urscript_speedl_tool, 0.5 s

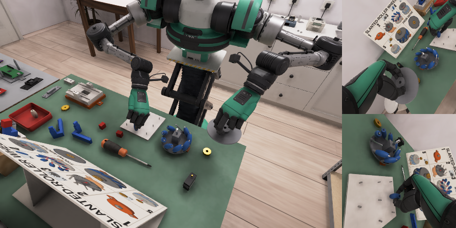R -110 547 503, -35 93 -13, 34 0 -94, 5, tips 15 32 124, 16 59 125, 7 44 68, -9 40 60, -21 39 55. L 189 438 405, 0 100 0, 78 0 63, 26, tips 15 -26 124, 24 -66 125, 6 -68 125, -11 -43 56, -22 -42 51. Base. Camera 1408, 3 69 72, 100 -4 0

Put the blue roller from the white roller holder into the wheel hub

speedl(in_tool([-0.035, 0.001, -0.088, 0.00, 0.01, 0.00]), a=5) # right
rq_move(255) # right
set_thumb([0.000, 0.000, 0.000]) # right
set_index([0.000, 0.000, 0.000]) # right
set_middle([0.000, 0.000, -0.008]) # right
set_ring([-0.001, 0.001, -0.005]) # right
set_little([-0.002, 0.003, -0.007]) # right
speedl(in_tool([0.000, 0.000, 0.000, 0.00, 0.00, 0.00]), a=5) # left
rq_move(224) # left
set_thumb([0.000, 0.000, 0.000]) # left
set_index([0.000, 0.000, 0.000]) # left
set_middle([0.000, 0.000, 0.000]) # left
set_ring([0.000, 0.000, 0.000]) # left
set_little([0.000, 0.000, 0.000]) # left
set_base([0.000, 0.000, 0.000])
